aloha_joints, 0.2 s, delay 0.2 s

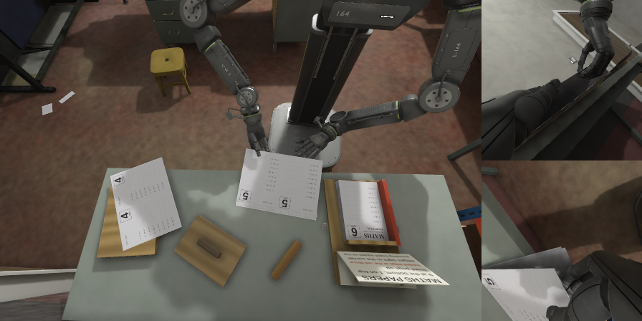R joints 20 68 -69 112 -7 -23 -108, 449 -246 765, 90 42 -9, -9 -1 -100, 9, tips 13 28 104, 18 51 105, 3 49 105, -11 49 102, -23 51 92. L joints 35 15 -114 76 102 61 -47, 385 -86 686, 60 -49 -63, -49 39 -78, 26, tips 47 -87 63, 22 -121 81, 3 -129 86, -15 -122 82, -33 -103 71. Torso joints 714. Base. Camera 795 -216 1484, -40 -11 -91, -18 98 -4
[0.615, 0.267, -1.986, 1.322, 1.782, 1.070, -0.825, 0.32, 0.047, -0.087, 0.063, 0.022, -0.121, 0.081, 0.003, -0.129, 0.086, -0.015, -0.122, 0.082, -0.033, -0.103, 0.071, 0.345, 1.181, -1.210, 1.958, -0.129, -0.408, -1.893, 0.12, 0.013, 0.028, 0.104, 0.018, 0.051, 0.105, 0.003, 0.049, 0.105, -0.011, 0.049, 0.102, -0.023, 0.051, 0.092, 0.714, 0.000, 0.000, 0.000]

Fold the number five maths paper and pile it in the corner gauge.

[0.615, 0.267, -1.986, 1.322, 1.782, 1.071, -0.825, 0.32, 0.047, -0.087, 0.063, 0.022, -0.121, 0.082, 0.003, -0.129, 0.086, -0.015, -0.121, 0.082, -0.033, -0.103, 0.072, 0.344, 1.181, -1.209, 1.959, -0.129, -0.408, -1.893, 0.00, 0.013, 0.034, 0.104, 0.018, 0.045, 0.105, 0.003, 0.043, 0.105, -0.011, 0.042, 0.102, -0.023, 0.044, 0.092, 0.714, 0.000, 0.000, 0.000]
